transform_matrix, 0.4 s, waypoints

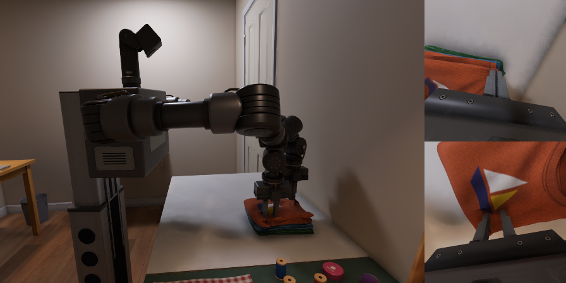R 530 -86 67, -1 12 -99, 99 10 0, 24. L 646 56 70, -2 -5 -100, 99 10 -2, 2. Base. Camera 361 -848 468, -3 98 -18, 100 3 -2
right matrix: -0.104 0.995 -0.011 0.530 0.988 0.104 0.116 -0.086 0.117 0.001 -0.993 0.067; gripper: 0.024
left matrix: -0.104 0.994 -0.019 0.646 0.994 0.103 -0.048 0.056 -0.046 -0.023 -0.999 0.070; gripper: 0.002
base: 0.000 0.000 0.000

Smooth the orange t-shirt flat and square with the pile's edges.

right matrix: -0.103 0.995 -0.011 0.530 0.988 0.103 0.117 -0.086 0.118 0.001 -0.993 0.065
left matrix: -0.103 0.995 0.000 0.648 0.994 0.103 -0.038 0.056 -0.038 -0.004 -0.999 0.067; gripper: 0.017
